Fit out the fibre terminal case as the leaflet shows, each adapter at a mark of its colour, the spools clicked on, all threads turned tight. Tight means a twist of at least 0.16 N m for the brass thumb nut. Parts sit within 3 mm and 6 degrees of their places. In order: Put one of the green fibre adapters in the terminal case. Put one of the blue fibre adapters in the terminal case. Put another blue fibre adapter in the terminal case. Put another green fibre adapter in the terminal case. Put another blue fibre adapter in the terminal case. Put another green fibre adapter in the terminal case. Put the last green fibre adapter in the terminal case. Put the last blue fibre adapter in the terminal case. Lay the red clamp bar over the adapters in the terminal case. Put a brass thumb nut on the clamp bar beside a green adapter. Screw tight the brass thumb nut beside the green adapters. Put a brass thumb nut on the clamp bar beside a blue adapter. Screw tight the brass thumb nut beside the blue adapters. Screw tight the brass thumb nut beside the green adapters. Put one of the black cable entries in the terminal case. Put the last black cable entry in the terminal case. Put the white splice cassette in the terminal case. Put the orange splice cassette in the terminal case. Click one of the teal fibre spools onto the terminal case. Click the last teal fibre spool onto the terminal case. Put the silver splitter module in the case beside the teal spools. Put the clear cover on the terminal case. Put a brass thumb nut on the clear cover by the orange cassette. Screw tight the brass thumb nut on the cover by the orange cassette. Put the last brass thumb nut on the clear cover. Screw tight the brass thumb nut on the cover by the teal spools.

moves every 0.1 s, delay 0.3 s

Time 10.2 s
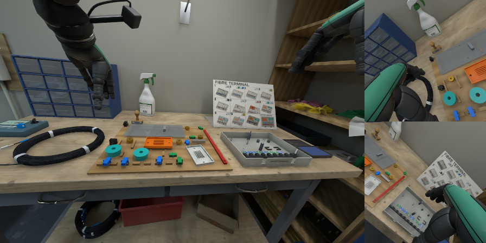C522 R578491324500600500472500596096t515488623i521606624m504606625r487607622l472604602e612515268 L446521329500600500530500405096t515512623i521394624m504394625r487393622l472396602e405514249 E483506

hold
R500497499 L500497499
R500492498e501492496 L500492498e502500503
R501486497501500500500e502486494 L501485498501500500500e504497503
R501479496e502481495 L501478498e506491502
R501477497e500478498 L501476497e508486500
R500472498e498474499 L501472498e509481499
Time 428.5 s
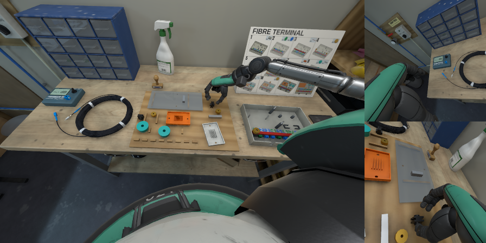C555 R536601353495600492417500555033t515523624i523571625m506571625r490540566l478539559e615539284 L382515278500600500548500412096t515512623i521394624m504394625r487393622l472396602e375524198 E482552

R500499500505483499500
R500501499502489499500
hold
hold
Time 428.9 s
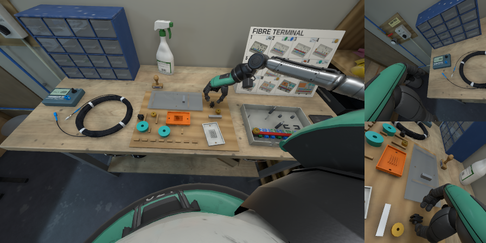C555 R536601353499600497406500535033t515523624i523571625m506571625r490540566l478539559e614541286 L382515278500600500548500412096t515512623i521394624m504394625r487393622l472396602e375524198 E482552

hold
R501507498500497500500
R502514497501493500500
R502517498
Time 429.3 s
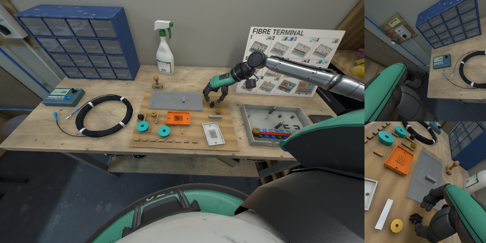C555 R536601353500600500403500522033t515523624i523571625m506571625r490540566l478539559e613542287 L382515278500600500548500412096t515512623i521394624m504394625r487393622l472396602e375524198 E482552

R501514499500498500500
R500508499
hold
R500500500
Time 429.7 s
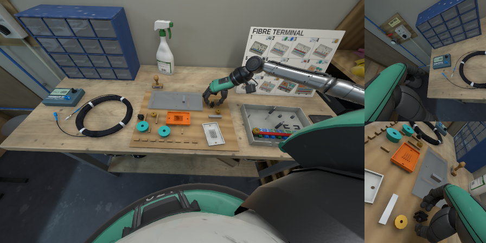C555 R537606353500600500401500516033t515523624i523571625m506571625r490540566l478539559e612543287 L382515278500600500548500412096t515512623i521394624m504394625r487393622l472396602e375524198 E482552

Rt500505500i500496500m500495500
Ri500491500
hold
Rt500504500i500497500m500495500
Rt500504500i500498500m500495500
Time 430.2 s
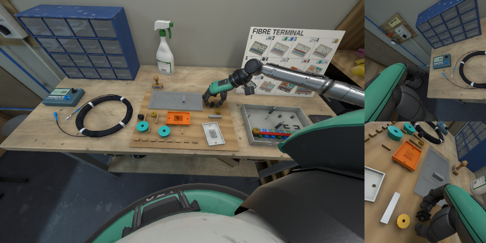C555 R537608353500600500401500516029t515525624i523569625m506569625r490540566l478539559e612544287 L382515278500600500548500412096t515512623i521394624m504394625r487393622l472396602e375524198 E482552

hold
Rt500506499i500497500m500498499
Rt501519493i499492497m499492496r500501498l501500498
R500497500t503527489i498488496m499488494r500500497
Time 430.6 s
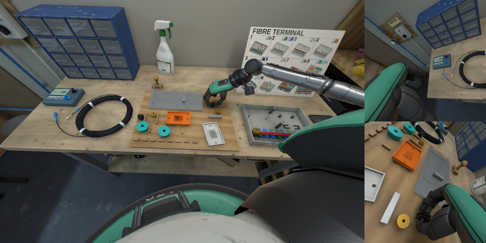C555 R537608353500600500401500516019t515529624i523563625m506564625r490540566l478539559e612544287 L382515278500600500548500412096t515512623i521394624m504394625r487393622l472396602e375524198 E482552

R500492500t502520492i499491497m500490495l501500497
R500487500t501518494i499491497m500489496r500500497
R500486500t500516495r500500497l501500498
R500489500t500515495i499492497m499490496l500500498
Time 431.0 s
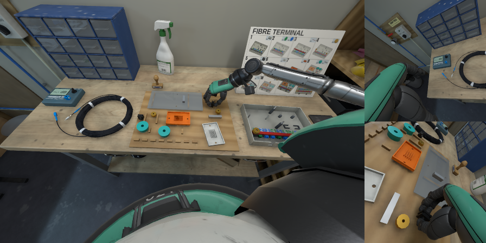C555 R537607353500600500401500516014t516533623i523561625m506563625r490540564l479539558e612544287 L382515278500600500548500412096t515512623i521394624m504394625r487393622l472396602e375524198 E482552

Rt500514496i499493498m500491497r500500497l500500498
Rt500512497i499495499m500493498l500500498
Rt500511497i499496499m500493497r500501497l500501498
Rt499510497i499497499m500494498l500501498
